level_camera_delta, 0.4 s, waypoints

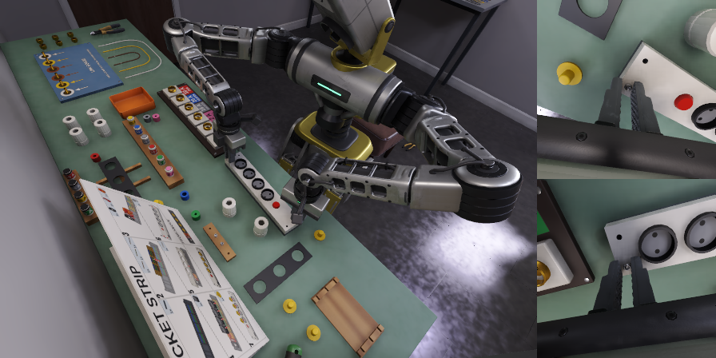R -67 651 589, 0 100 -1, 59 0 -81, 13. L 140 651 375, 0 100 0, -83 0 56, 13. Base. Camera 696, 7 79 61, 100 -9 0

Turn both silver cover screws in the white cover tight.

R500500500500397500487 L500500500500397500487 B500500500
